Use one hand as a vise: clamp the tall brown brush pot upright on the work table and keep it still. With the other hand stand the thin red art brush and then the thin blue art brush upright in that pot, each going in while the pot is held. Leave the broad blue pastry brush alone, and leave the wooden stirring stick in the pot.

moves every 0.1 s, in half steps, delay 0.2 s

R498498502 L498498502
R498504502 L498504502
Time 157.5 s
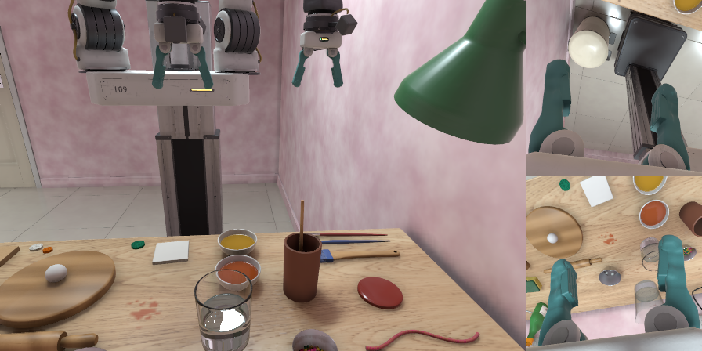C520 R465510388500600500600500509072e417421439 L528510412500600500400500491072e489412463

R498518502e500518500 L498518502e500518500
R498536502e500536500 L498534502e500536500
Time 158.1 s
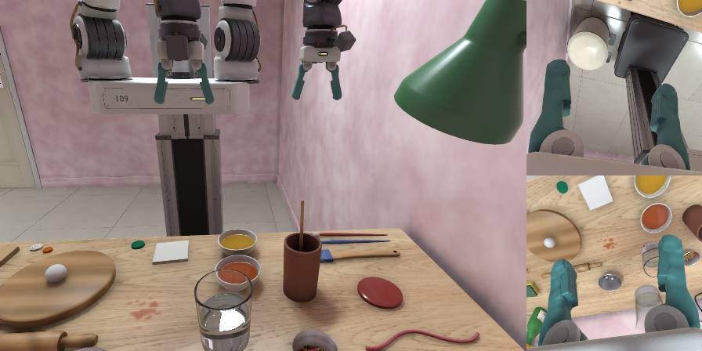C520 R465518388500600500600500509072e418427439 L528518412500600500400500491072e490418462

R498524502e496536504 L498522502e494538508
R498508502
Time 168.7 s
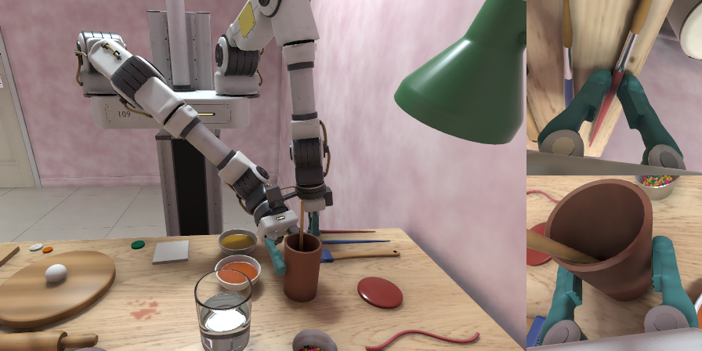C520 R517582359545544422413500450060e435510415 L532593406515599501496500600006e509465418

L499434488495488516500
L505432478491480525500
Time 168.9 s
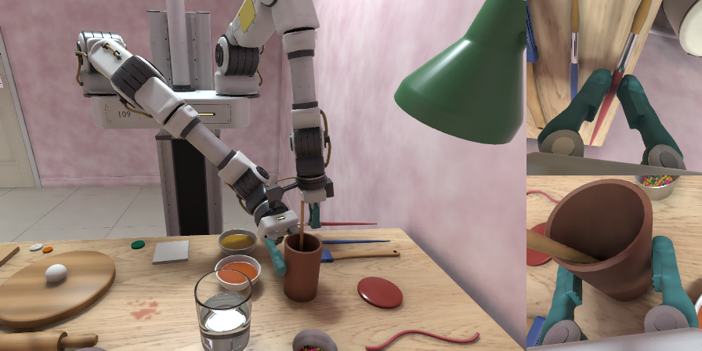C520 R518582359545544422413500450060e435510415 L532586406515599501496500600006e509460422

L506428464490476531500
L505422452486472537500
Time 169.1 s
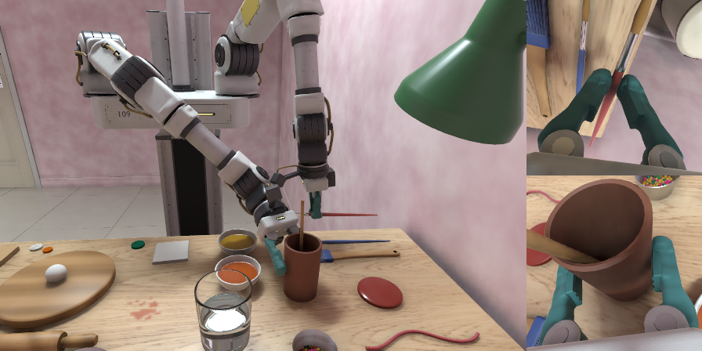C520 R517582359545544422413500450060e435510415 L531580405510599499492501600006e513454428

L503416442484472541500
L500414436482470545500
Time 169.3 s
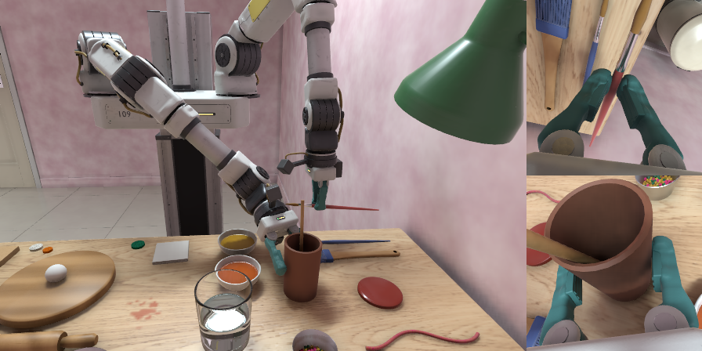C520 R517582359545544422413500450060e435510415 L532573401501600497484504599006e520451437

L494416432480472545500
L490418428479472547500
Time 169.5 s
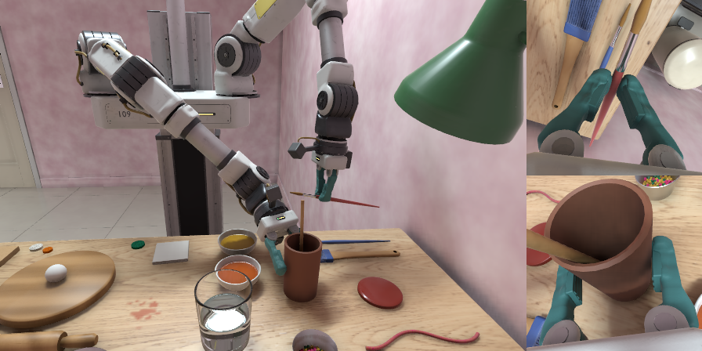C520 R517582359545544422413500450060e435510415 L533565396489599491474506596006e526451446

L486418427476474545500
L482422427477474547500
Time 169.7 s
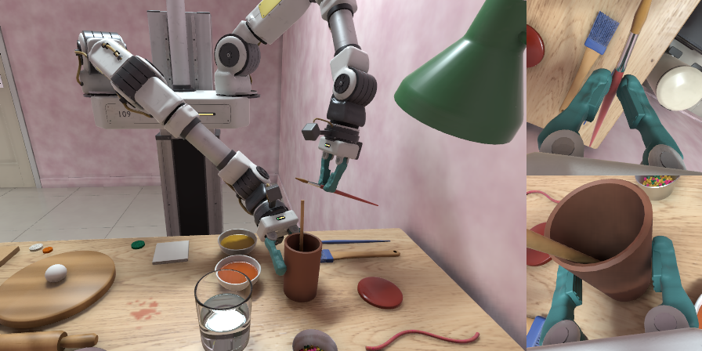C520 R517582359545544422413500450060e435510415 L532557389476596484464507593006e530452451

L478424427477476547500
L472426425477478547500
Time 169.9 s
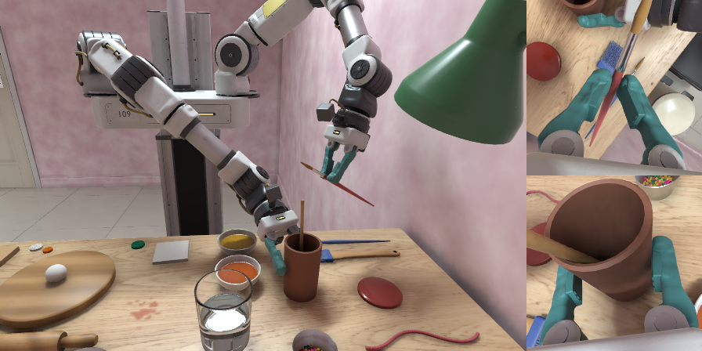C520 R517582359545544422413500450060e435510414 L531550382464590474454507589006e533453454

L466430424477480547500
L458436424477482549500
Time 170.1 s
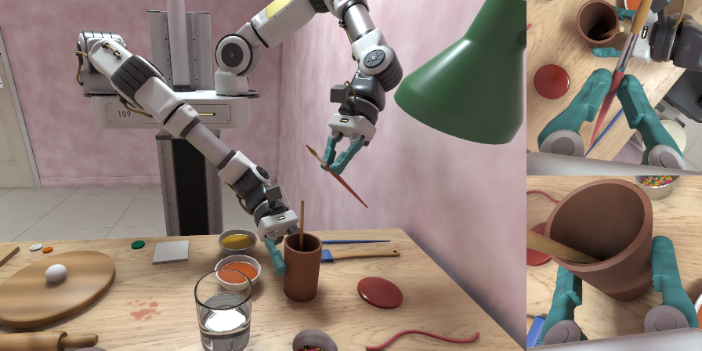C520 R517582359545544422413500450060e435510414 L529543375453581465446506584006e536456456

L454444428479484547500
L452458437480486543500
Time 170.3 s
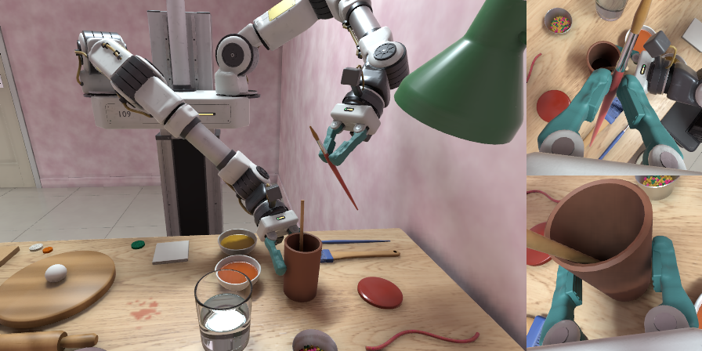C520 R517582359545544422413500450060e435510414 L526536367444570456440503580006e538460457

L453474447482490537500
L462498462488494529500
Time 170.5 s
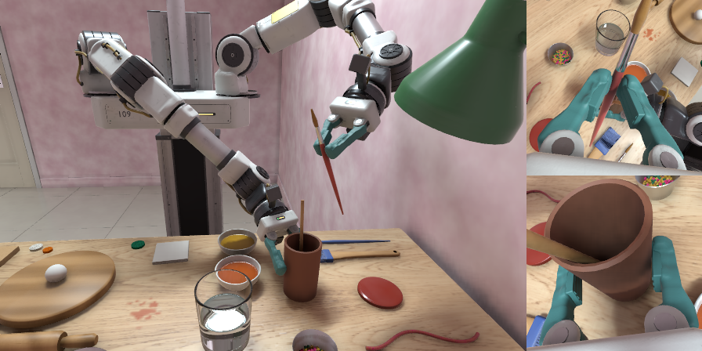C520 R517582359545544422413500450060e435510414 L522530360436557448436499577006e541465456

L470514474491496519500
L483514487495496510500
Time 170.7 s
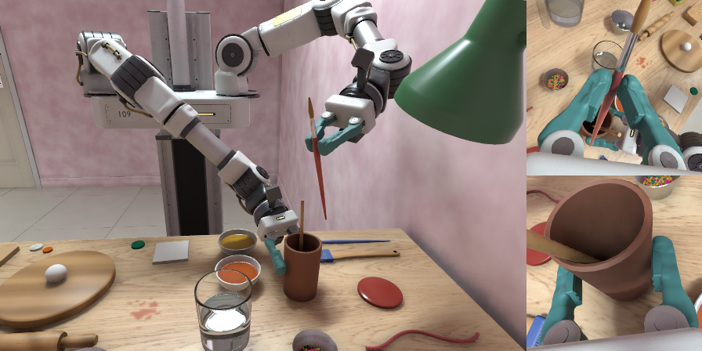C520 R517582359545544422413500450060e435510414 L518528354432546443434495575006e542470455

L492506496
hold
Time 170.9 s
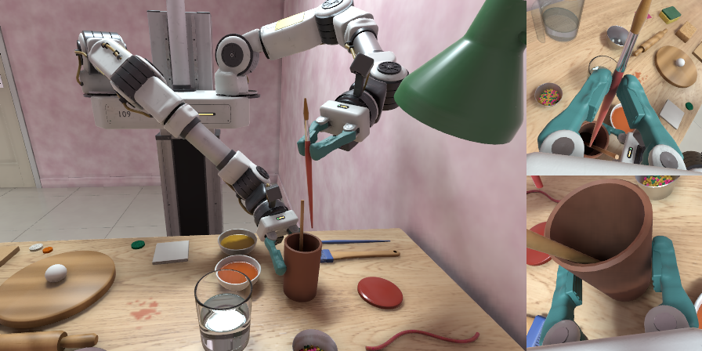C520 R517582359545544422413500450060e435510414 L515529351429539441433492574006e544475453

hold
hold
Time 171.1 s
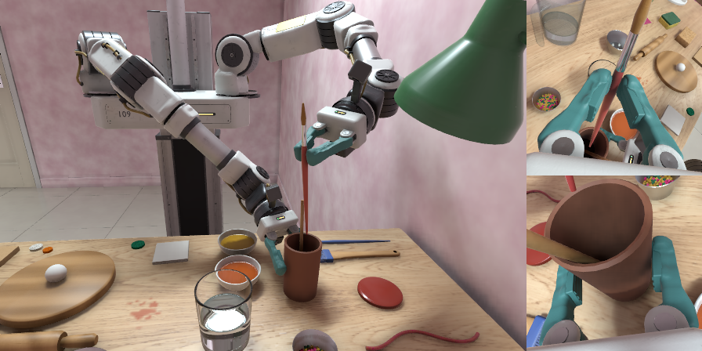C520 R517582359545544422413500450060e435510414 L514530351429537440433492574006e544477453

L498514500502500498500
L496532500
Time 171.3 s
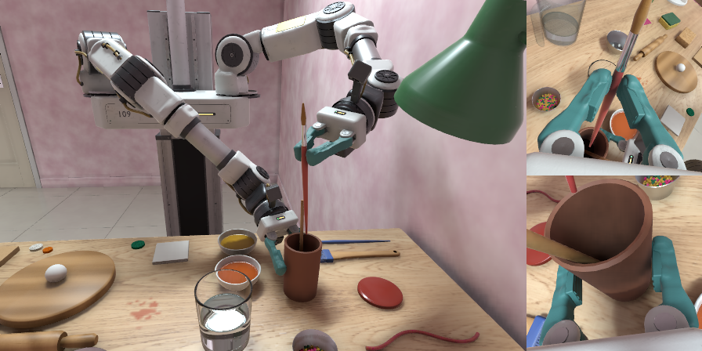C520 R517582359545544422413500450060e435510414 L514530351429537439433492573006e544477453

L496548500504500498500
L498556500506500498500
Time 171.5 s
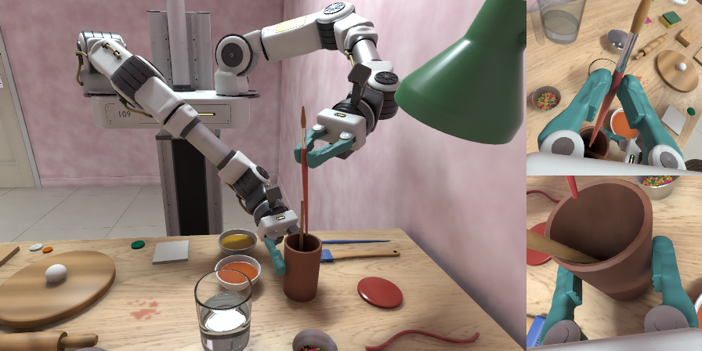C520 R517582359545544422413500450060e435510414 L514532350430538440433492573006e544477453

L500560502506500496500
L500560500506500496500
